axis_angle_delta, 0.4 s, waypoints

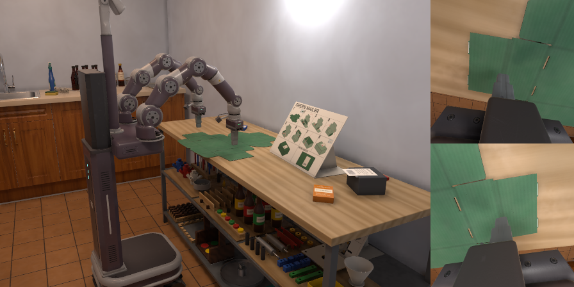R 507 -214 67, 2 0 -100, 0 -100 0, 0. L 510 214 71, 3 1 -100, 1 -100 -1, 0. Base. Camera -478 -1796 602, 46 84 -28, 88 -48 -1

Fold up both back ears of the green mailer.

right position: 8.7 0.1 -2.0; rotation: -0.07 -1.00 0.01 4.5
left position: 8.5 0.3 -1.9; rotation: -0.03 -1.00 0.00 4.6
base: 0.0 0.0 0.0
